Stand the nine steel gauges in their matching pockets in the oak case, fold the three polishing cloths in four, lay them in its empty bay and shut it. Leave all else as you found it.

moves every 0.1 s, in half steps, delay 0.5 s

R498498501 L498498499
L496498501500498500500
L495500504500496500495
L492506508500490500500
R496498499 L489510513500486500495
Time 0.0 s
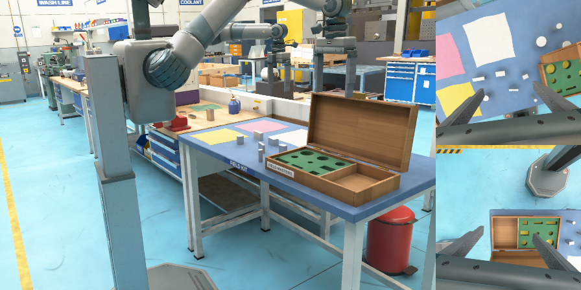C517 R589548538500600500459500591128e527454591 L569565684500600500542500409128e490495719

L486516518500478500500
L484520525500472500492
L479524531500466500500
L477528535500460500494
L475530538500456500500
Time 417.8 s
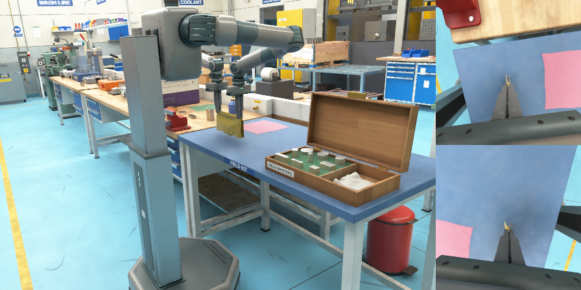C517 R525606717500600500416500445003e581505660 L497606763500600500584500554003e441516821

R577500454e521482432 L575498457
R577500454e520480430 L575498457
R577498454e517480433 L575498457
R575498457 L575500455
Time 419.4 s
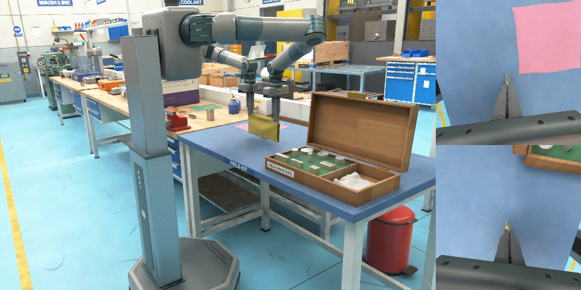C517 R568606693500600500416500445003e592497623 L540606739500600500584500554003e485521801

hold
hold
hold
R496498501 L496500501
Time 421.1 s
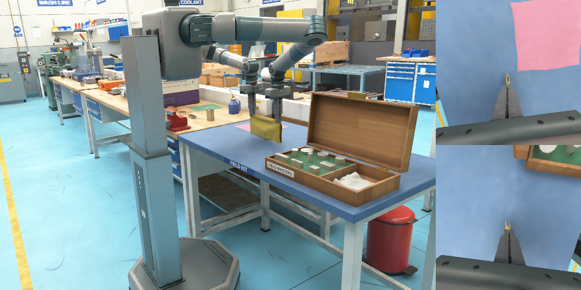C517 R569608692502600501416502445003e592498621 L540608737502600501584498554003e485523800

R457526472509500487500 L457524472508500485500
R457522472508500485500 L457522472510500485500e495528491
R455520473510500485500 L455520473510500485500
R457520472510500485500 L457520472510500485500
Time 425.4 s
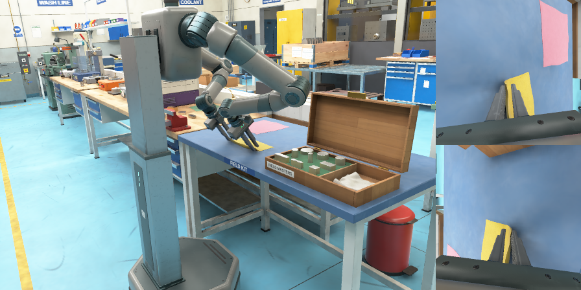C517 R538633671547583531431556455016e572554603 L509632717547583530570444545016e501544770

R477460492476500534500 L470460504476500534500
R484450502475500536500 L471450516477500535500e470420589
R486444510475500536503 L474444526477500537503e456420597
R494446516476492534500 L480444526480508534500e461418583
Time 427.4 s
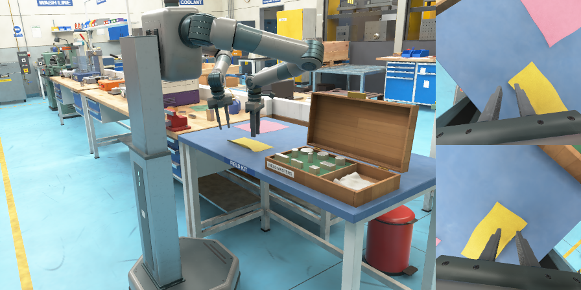C517 R540620683498600505461504408042e589519617 L502618717514598516599487497036e505518782

R521502532499456504503 L503500489513544501503e510510483
R523502531499456504500 L505500488513544501500e511508480
R519502532500456506500 L505500488513542501503e516500481
R513502534499456504500 L506500490513542501500e512502482
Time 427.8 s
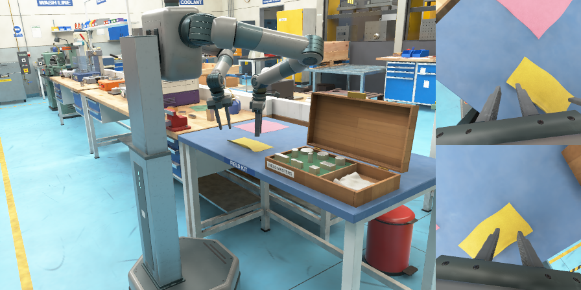C517 R544620688493600502483501401050e589515622 L503618715518597519596488474042e508519778

R505504534499454504500 L506498490512542499503e505508488
R487508537499454502500 L503498489513544501500e508504485
R473512538498456501503 L503500489513544501503e514498482
R463514539500458500500 L505500488513544501500e512500482
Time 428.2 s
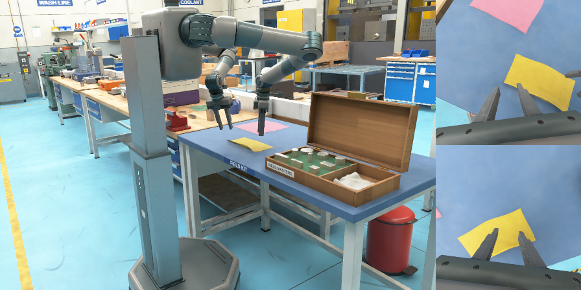C517 R548621693490600500507501400053e589512628 L504618714522595521587491451048e510520774

R460514536500460500500 L508502485510542499500e505506488
R465510530500466500500 L524508466510536499500e512512474
R470508527500472500500 L543516447508528500500
R476506519500480500500 L560522432
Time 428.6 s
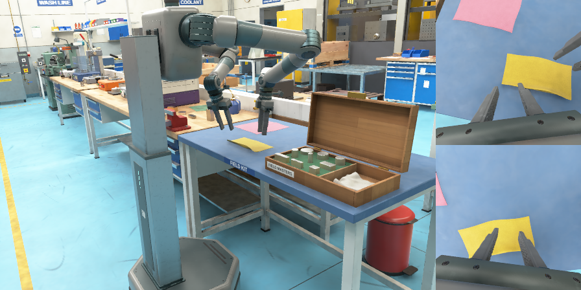C517 R548622698489599497531500405053e588511636 L505618712526594521573495432054e512521771

R483504513500486500500 L565524426
L560522430500504500500
R495500504502496499500 L550518441
L537514455
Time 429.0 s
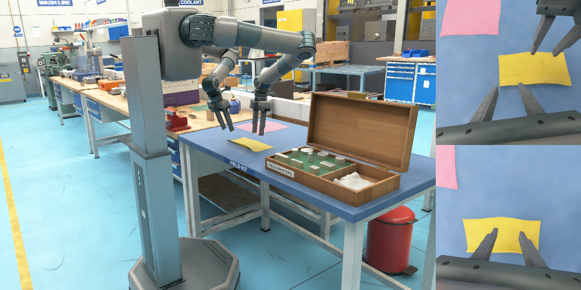C517 R543624703489599494547500412056e586513645 L508619709530593521559498420054e514523766

R496498501 L527510470
L516504481
hold
hold
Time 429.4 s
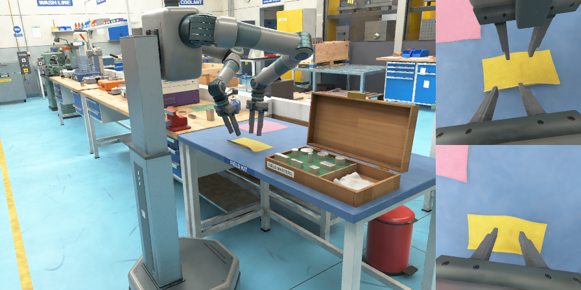C517 R541625705490599494554500416056e585513648 L518623697531593521555501416054e518525757

hold
hold
R498502501500498500500 L499502502
R499506502 L501506504500498500500
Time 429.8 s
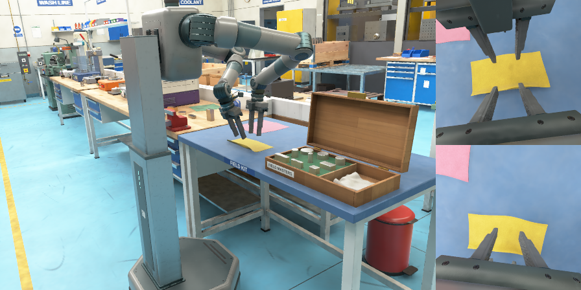C517 R540625705490599494554501416056e585513648 L522624694531593521555500416054e519525753

R499514504500496500500 L508512508
R500520506500496500500 L513518511500496500500
R500530506500494500500 L516528514500494500500
R500536506500494500500 L517536516500494500500
R499538504 L514538513
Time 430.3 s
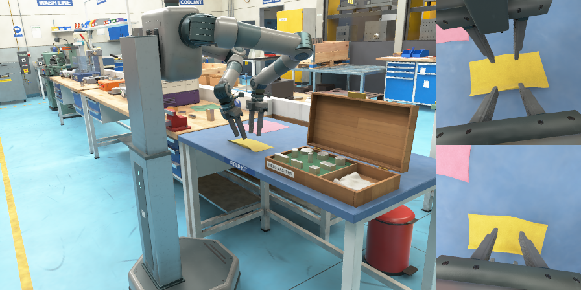C517 R541626705490599494555501416056e585514648 L522625693531593520555500416054e519525753

R499534502 L508536508
R499526502 L503528503
R498518501 L498520501
R498510501 L498512501
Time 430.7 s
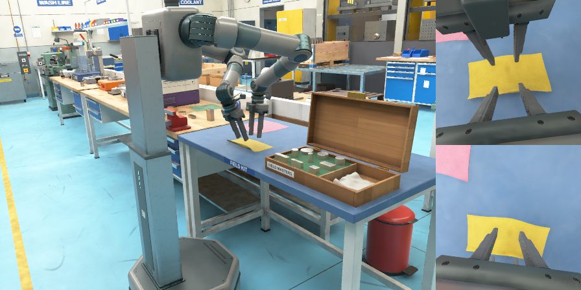C517 R541630706490599494557501418056e584516649 L525629695530593521557500418054e518527754

hold
hold
hold
hold
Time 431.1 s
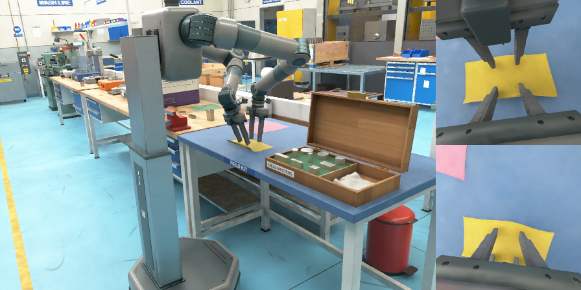C517 R541635707490599494558501418056e582520650 L526634696530593522558500418054e517530754

R496500499
R496502499 L498500501
R496504499 L498502501
R498506499
R498506499
R498506499 L500500500
R498504499499500498490 L500502500500498500492
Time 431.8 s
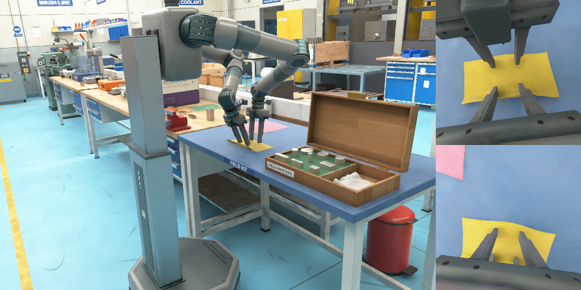C517 R541635707490599494558501418056e582521650 L526635696530593521558500418054e516530754

R498504499
L500502500
R496504499 L501504502
R496504499500500500490 L498502501499500498490
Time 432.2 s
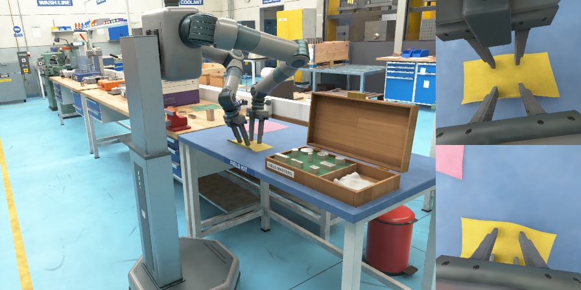C517 R541636707490599494558501418056e582521650 L526635696530593521558500418054e516531754

L498502501
hold
L498502501
R498504499501500502492 L498502501500500500492
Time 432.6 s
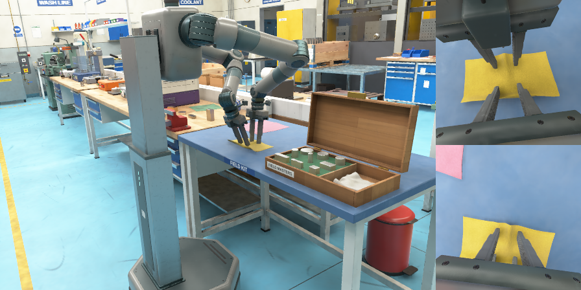C517 R541637707491599494558500418046e582521650 L526636696530593522558500419046e516531754

hold
R498502499 L499504502
hold
R498504499
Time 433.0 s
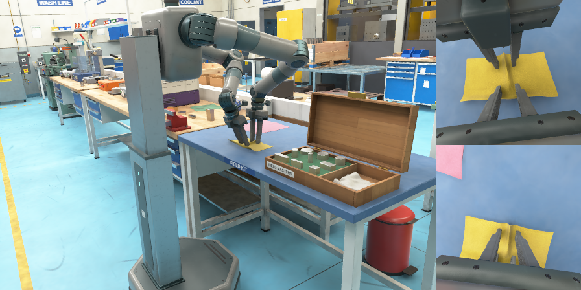C517 R541637707491599494558500418036e582521651 L527636696531593522558500419036e516531754

L498502501
hold
hold
L499504502
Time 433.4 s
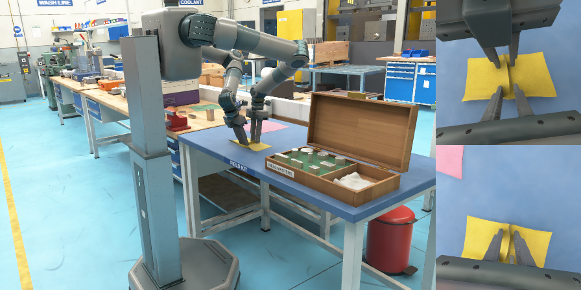C517 R541637707490599494558501418028e582521650 L527636697531593522558500419028e516531755

hold
hold
hold
L498502501
hold
L498504501
hold
hold
hold
hold
hold
hold
hold
L498502501
hold
L499504502
hold
hold
L498502501
hold
L498504501
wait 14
L498502501
hold
L499504502
hold
hold
hold
R498504499500500500490 L498502501500500500490
hold
L498504501
hold
R498506499498500501491 L500504500500500500491
R498504499
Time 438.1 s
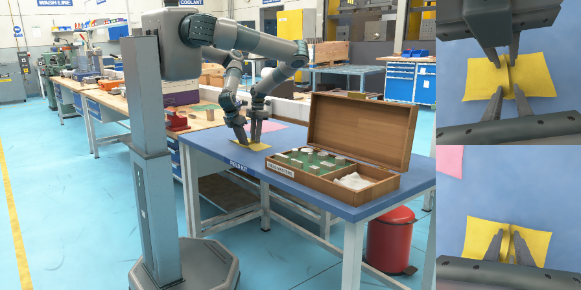C517 R541637707490599494558501418024e582521650 L527636697531593521558500419028e516531755

hold
R498504499500500500500 L498504501
R498504499500500500495 L498502501500500500495
R498504499500500500495
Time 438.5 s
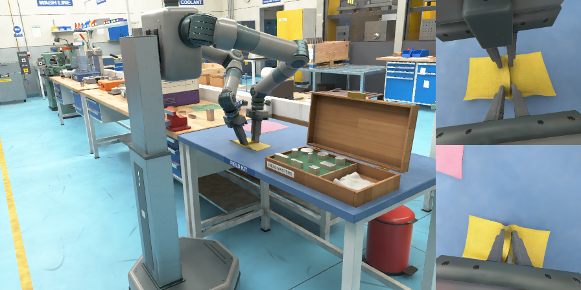C517 R541637707490599494558500418010e582521650 L527636697531593522558500419009e516531755

L498504501
hold
hold
R498506499500500500490
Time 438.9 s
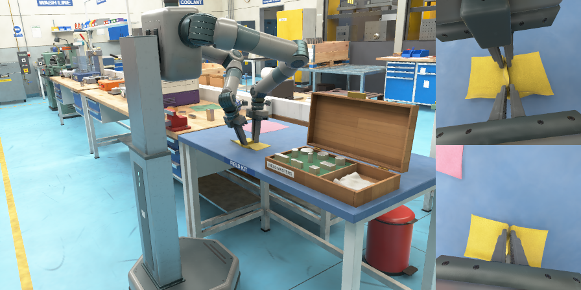C517 R541637707490599493558500418005e582522650 L527636697531593522558500419002e516531755

hold
hold
R498504499
hold
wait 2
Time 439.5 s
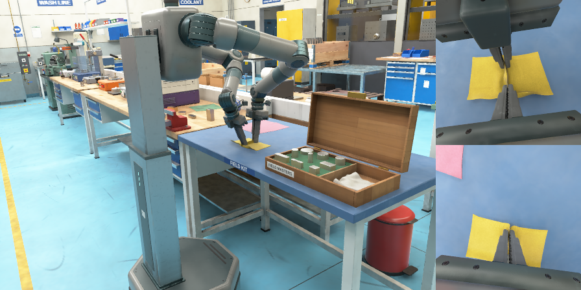C517 R541637707490599493558500418005e582522650 L527636697531593522558500419002e516531754

L498502501
hold
hold
L498504501
hold
hold
hold
hold
R498506499
hold
hold
R498504499
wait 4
L498502501
hold
L498504501
hold
hold
hold
R498506499
hold
hold
R498504499
hold
hold
hold
L498502501
hold
hold
L498504501
hold
hold
hold
R498506499
hold
hold
R498504499
hold
hold
R498502499 L498500501
R498496499 L498496501
R498490499 L498488501
R498480501 L498478501
R498468501 L498468499
R498460501 L496460499
R498456499 L496456499
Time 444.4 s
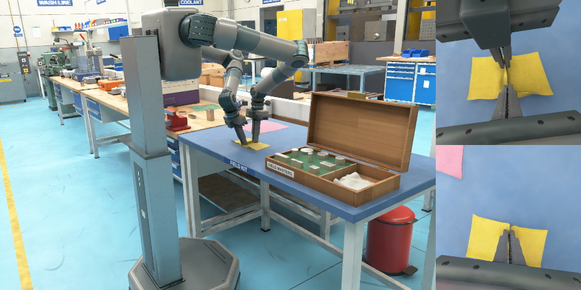C517 R541637707490599493558500418005e582522650 L527636697531593522558500419002e516531754

R498454499 L496456501
R498458501 L498458501
R500464500 L500464500
R498472501 L498474499
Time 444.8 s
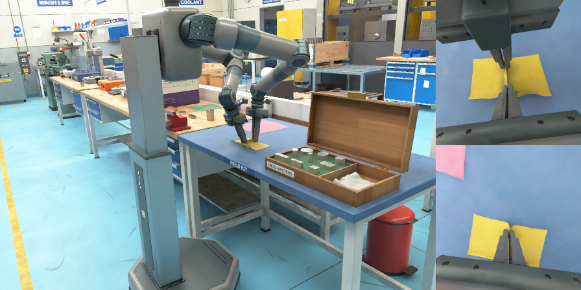C517 R541632707490599493558500418004e583519650 L527631697531593522558500419002e517529755

R498480499 L498482501
L498488501
hold
hold
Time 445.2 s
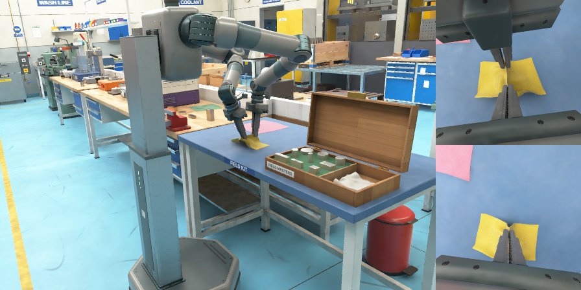C517 R541626707490599493558500418004e584515649 L527625697531593522558500419002e518525756

hold
hold
R498494501 L498494499
R498488501 L498488499
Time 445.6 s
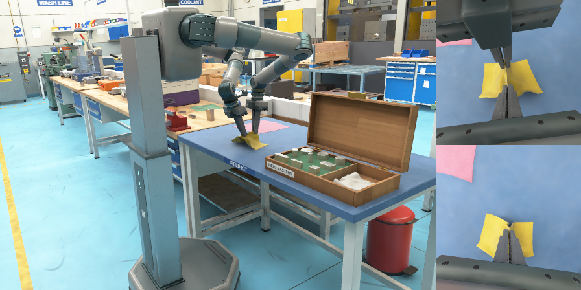C517 R541624706490599493558500418004e584513649 L527623697531593522558500419002e518523756

R498478501 L498478499
R498470499 L496470499
R498458499 L496458501
R498448501 L498450501
R498438501e509454495 L500438500
R500430500 L500432500
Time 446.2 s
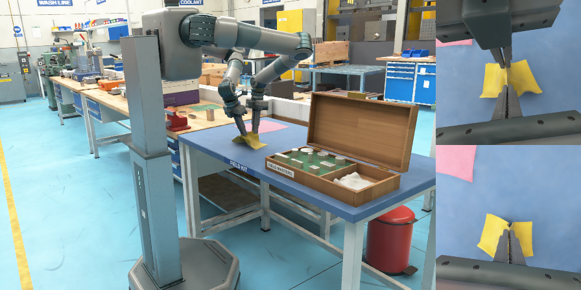C517 R541623707490599493558500418004e585513649 L527622697531593522558500419002e519522757

R501428498 L500426500500502500500
R504424499 L502424499
R506424498500502500500 L506424498
R508424498 L508426500500502500500
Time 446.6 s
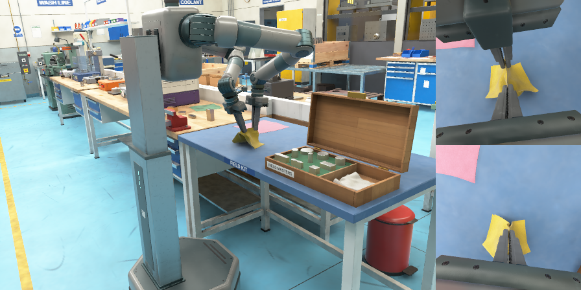C517 R541617707490599494558500418004e586508648 L527616697531593522558500419002e520518757

R512426497500504500500 L510426499500504500500
R512426497 L510426499
R512430497500504500500e503448482 L510430499500504500500
R509434495e503452487 L508434500
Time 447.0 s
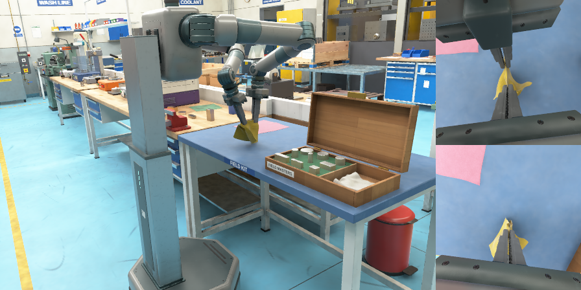C517 R541606706490599494558500418004e587500646 L527605697531593521558499418002e521509759

R508442498 L506444500
R506452498500502500500 L506452498500502500500
R504464499 L504464499
R504474499 L502474499
